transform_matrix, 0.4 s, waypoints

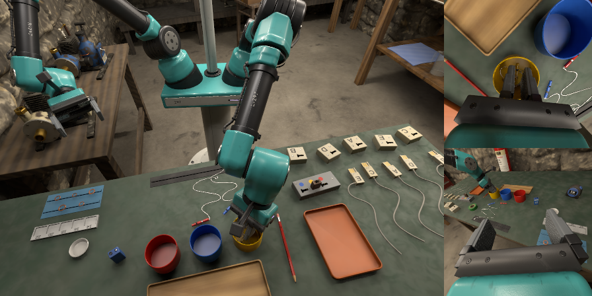R 583 -320 223, 76 62 -21, 63 -77 2, 94. L 821 131 53, 29 -25 -93, -64 -77 0, 15. Camera 1074 113 633, -68 -6 -73, -2 100 -6
right matrix: 0.149 0.634 0.759 0.583 0.142 -0.773 0.618 -0.320 0.979 0.015 -0.205 0.223; gripper: 0.094
left matrix: 0.709 -0.644 0.287 0.821 -0.594 -0.765 -0.247 0.131 0.379 0.005 -0.925 0.053; gripper: 0.015

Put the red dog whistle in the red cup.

left matrix: 0.624 -0.724 0.293 0.807 -0.643 -0.689 -0.334 0.099 0.444 0.020 -0.896 0.101; gripper: 0.019
